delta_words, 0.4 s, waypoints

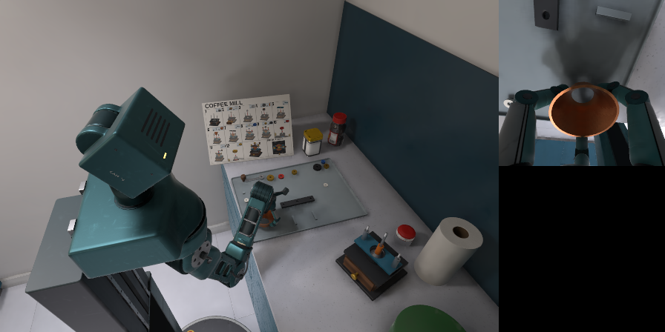R 19 956 714, 0 100 -1, -12 -1 -99, 50, tips 0 -31 152, 30 17 152, -29 17 152. Base. Camera 991, -3 68 73, 100 4 0

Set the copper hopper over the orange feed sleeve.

R right 63 up 70 near 27 tipaway 1 cw 6 close 15t500510497i482492494m518492494 B500500500
